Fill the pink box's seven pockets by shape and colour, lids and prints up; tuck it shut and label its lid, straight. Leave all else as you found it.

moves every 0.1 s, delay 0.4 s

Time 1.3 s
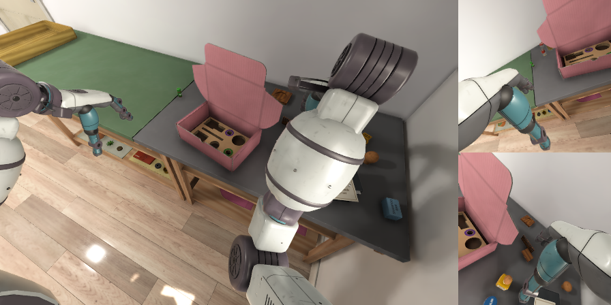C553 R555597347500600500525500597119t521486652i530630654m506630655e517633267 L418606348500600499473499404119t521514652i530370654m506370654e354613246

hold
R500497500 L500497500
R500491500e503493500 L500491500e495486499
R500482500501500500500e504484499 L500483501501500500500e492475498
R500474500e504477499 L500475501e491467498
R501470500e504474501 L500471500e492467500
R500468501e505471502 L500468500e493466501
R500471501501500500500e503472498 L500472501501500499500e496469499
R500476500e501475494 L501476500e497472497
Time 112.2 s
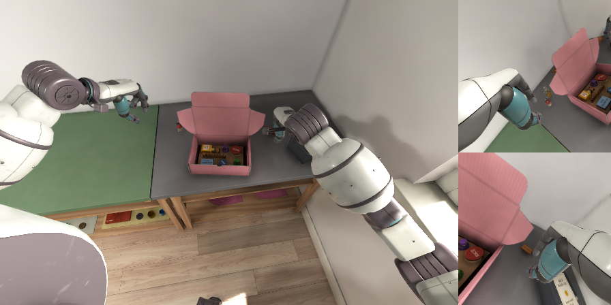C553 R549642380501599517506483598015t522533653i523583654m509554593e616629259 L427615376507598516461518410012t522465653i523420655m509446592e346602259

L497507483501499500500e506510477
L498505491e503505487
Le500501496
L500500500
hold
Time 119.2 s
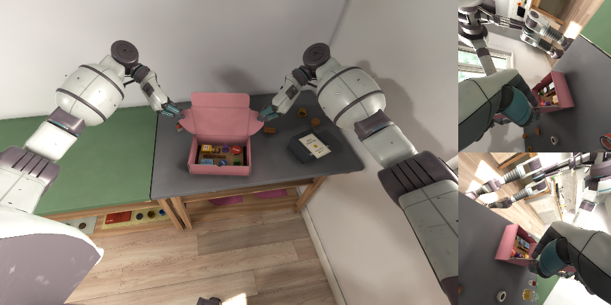C553 R534629394443577529455500411000t522544653i524573655m509555593e606597300 L456630396560577523465500594000t521457652i524429654m508446592e376604311

Rt500503499i500497499 Lt500497499i500504498
Rt501510496i502491496m500500497 Lt501491497i502509496m501500498
Rt502517494i503487494m500499496 Lt502485495i503515494m501500496
Ri503486494m500500496 Lt502485495i503516494
Rm500500496 Lt502485495i503517494m500500496
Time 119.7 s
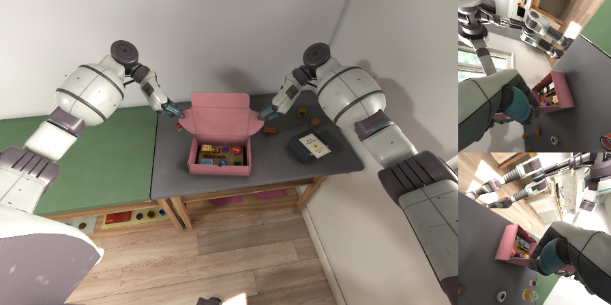C553 R535629394443577529455500411000t521547654i524569655m509555593e606597300 L456630396560577523465500594000t521454654i525433656m508446592e376604311

Rm500500496 Lm500500496
Ri501486495m500500496 Lm500500496
Rm500500496 Lm500500496
hold
Rm500500496 Lm500500496
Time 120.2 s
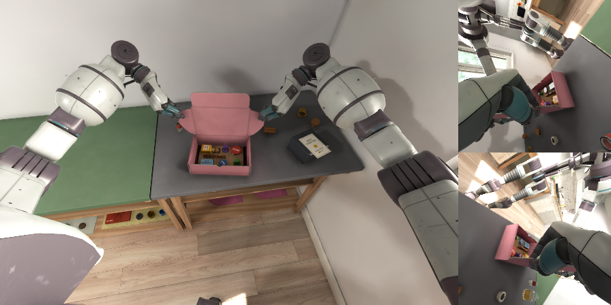C553 R534629394442577529455500411000t522549653i526568654m509554587e606597300 L456630396560577523465500594000t522452653i526434655m509446587e376604311

R500500499500502500500 L499500499500498500500
R499500497500505500500 L500500496500495500500
R499500493500509500500m500501498 L500500493500491500500m500499498
R498499490500512500500 L501500490500488500500
R497499488500514500500 L502500489500486500500
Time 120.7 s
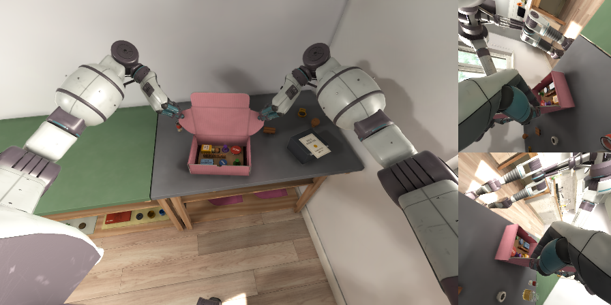C553 R534630394443577529455500411000t521549653i525568654m509555581e606597300 L456630396560577523465500594000t522453653i527434655m509446581e376604311

R496499488501515501500 L503500489501486500500
R494499489501515501500 L504499489501486500500t502484494m500499500
R493500490500514501500 L506499489500486499500
R492499490500514501500 L507499490500485499500e484499478
R491500491500514501500 L508501491500485499500i500513495
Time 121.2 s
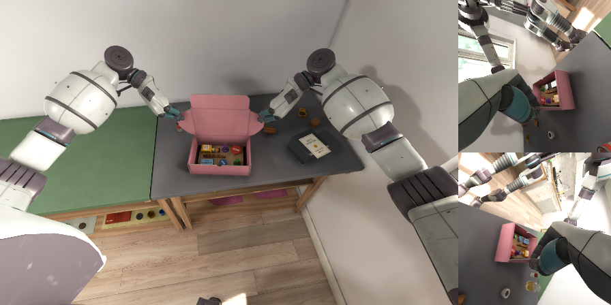C553 R534629390449577538440500420000t521549653i525568654m509556579e611602293 L456630393554577533448500586000t522453653i527435655m509445579e370605303

R490499491501515501500 L509500491501486499500
R489500492501515500500e509507484 L510500491501486499500
R489500492500514500500 L510499491501486499500
R489499493500514501500 L510500492500485500500
R489501494500514501500 L510501493500485500500
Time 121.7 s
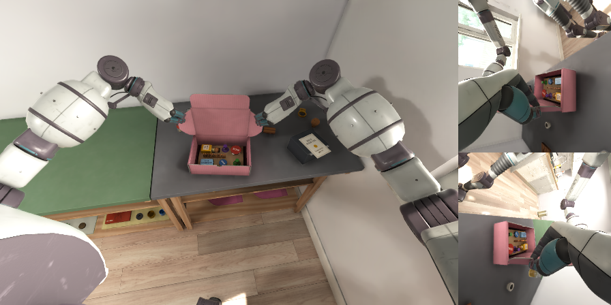C553 R532629386460577550422500438000t522548653i525567654m509556579e618609282 L458630388544577545428500570000t523454653i526436655m509444579e362605293

R488501495501515500500 L511500494501486500500
R488500496501515500500 L512499495501486499500
R487500496501515500500 L512499495501486499500
R487500497500514501500 L512500495500486500500
R487500498500514500500 L512500496501486500500
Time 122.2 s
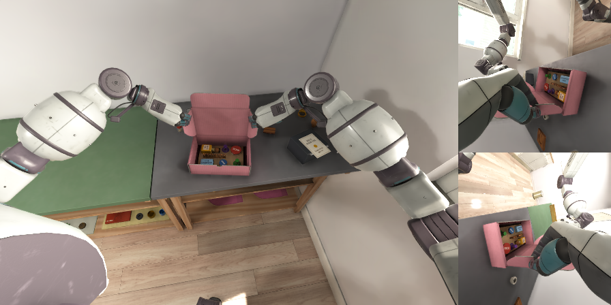C553 R527630384474577558408500460000t523549653i525567654m509556579e621612275 L462630385531577555413500549000t523453653i525435655m509444579e358605285

R488500499501514500500 L512500498501485500500
R487500500501515500500 L513501498501485499500
R487500500501515500500 L513501499501486499500
R487499501501514500500 L513501499501486500500
R490500500502512500500 L510501499501488500500
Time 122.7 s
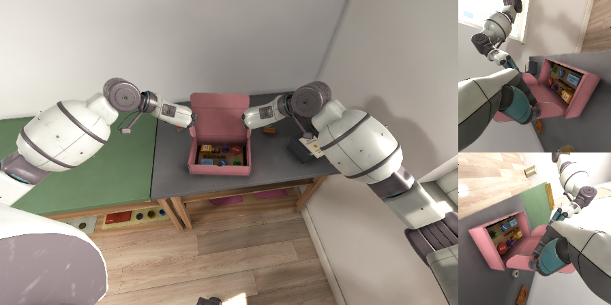C553 R523629382490577563401500484000t523549653i525567654m509556579e620616272 L466630383517577562404499527000t523453653i525435655m509444579e356606281

R492501499502508500500t498514495 L508501497501492500500
R497503494503503500500 L503503493502498500500
R501505488504496500500 L498506487504504500500
R504509480506492499500 L493510481507508500500
R506513475508491499500 L491515476509509500500t500485495i503515494
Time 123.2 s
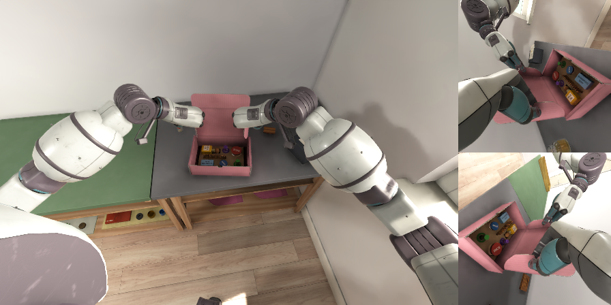C553 R518630383505576565400500508000t524549653i525567654m509556579e615622271 L471630383502576565400500503000t524453653i525435655m509444579e362613280

R505519473510492499500 L493520473510508501500
R503524473512495499500 L495525472512505501500
R501528474514497498500 L497529473513503500500e495509453
R500531476514498498500 L497534475514501500500
R500534480515499499500 L497536479514501500500
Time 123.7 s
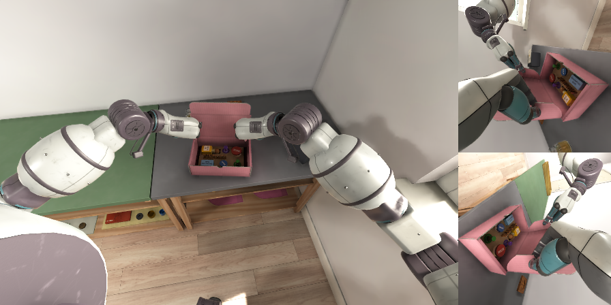C553 R519633375500569573400500501000t523549653i525568654m509556579e619624263 L469634376508569572401499511000t523452653i525434655m509444579e356611271

R499537483514500499500 L498539482514501500500
R500535487513500499500 L498538486513500500500
R499529493511500499500 L499532491510500500500
R500520497507500499500t499507498i501492498 L500523495506500500500t501492498i501508497
R499510499t499500500i500500501 L500513498t501500500i500499500
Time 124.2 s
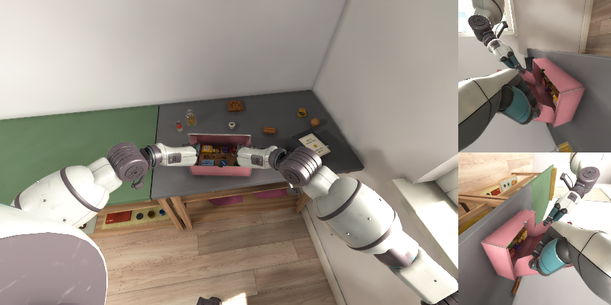C553 R520647364499549587400502497000t523549652i525568655m509556579e623631241 L467647365511550586401497514000t522452653i526434655m509444579e353614250

Rt500499500i500501500 L500507500501500501500t501500500
R499501501500499500500 L500503500t501501500
Rt500500499i500501499 Li500499500
Rt500500499 Lt501501500
Rt500496500i499505500m500500501 Lt501504500i499495500m500500501
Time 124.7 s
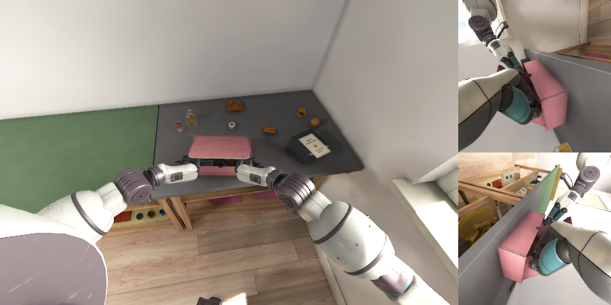C553 R520656361500538593400504498000t523548653i524569656m509556579e621637228 L466657361511538592401496513000t521454653i525433655m509444579e355618238

Rt499494500i499506500m500500502 Lt501507500i499492500m500501506
R500501500t499494500m500499509 Lt501508500m500502509
Rm500499506 Lt500503500i499495500m500502509
Rt500499500i500502500m500497506 Lt499499500m500500507
Rm500498505 Lm500500505
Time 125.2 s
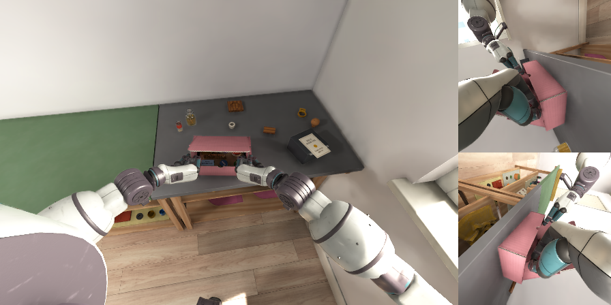C553 R520656361499538593400504497000t522544653i524572655m509556579e622636229 L466657361511538592401495513000t522458653i525430655m509444580e356619237

hold
Lt500499500
Rm500501502
hold
hold
